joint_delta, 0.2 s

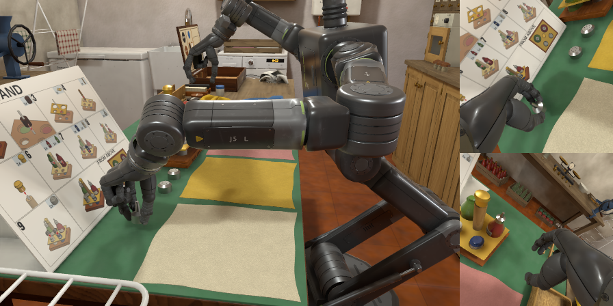R joints 130 32 -96 126 82 -92 102, 420 -80 192, -1 0 -100, 99 -17 -1, 46, tips 15 16 124, 24 77 126, 6 77 125, -10 40 66, -22 39 59. L joints 78 76 -70 80 110 -61 -44, 520 466 34, 0 0 -100, -77 64 0, 17, tips 15 -31 124, 24 -64 126, 6 -63 125, -10 -41 57, -22 -41 52. Torso joints 192. Base. Camera 365 1066 385, -2 -93 -36, -100 3 0

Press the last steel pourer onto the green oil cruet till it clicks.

R501499496500499503501501t500500500i500500500m500500500r500501500l501501499 L529503520505489454524485t503477492i497513496m500510496r500500500l500499499 T501
